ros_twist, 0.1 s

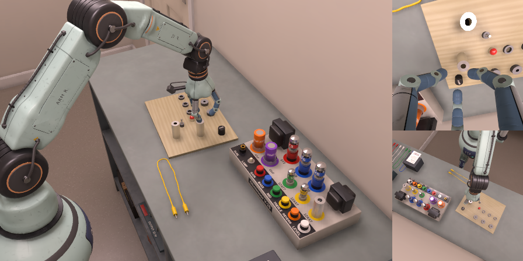R 552 162 115, 6 0 -100, 75 65 4, 41, tips 0 -29 147, 24 14 147, -24 14 146. Base. Camera 84 -777 951, 32 68 -66, 89 -46 -4

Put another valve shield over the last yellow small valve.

twist: {linear: {x: -0.006, y: 0.034, z: -0.059}, angular: {x: 0.00, y: 0.00, z: 0.00}}
gripper: {position: 0.042}
thumb: {thumb_x: 0.000, thumb_y: 0.000, thumb_z: 0.000}
index: {index_x: 0.000, index_y: 0.000, index_z: 0.000}
middle: {middle_x: 0.000, middle_y: 0.000, middle_z: 0.000}
cmd_vel: {linear: {x: 0.000, y: 0.000}, angular: {z: 0.00}}
